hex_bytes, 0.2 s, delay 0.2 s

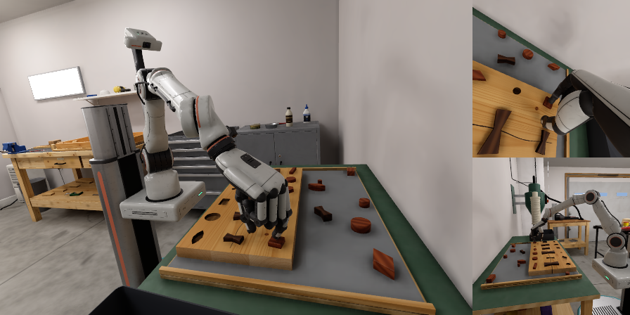R 32 295 485, -3 100 2, 87 4 -48, 22, tips 22 36 177, 21 97 178, 9 62 105, -14 57 94, -30 55 85. Base. Camera 369, -3 25 97, 99 10 0

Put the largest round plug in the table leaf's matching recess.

9379697B27D48047ECBD78008008008037F3801800800800800800800800800800800800800
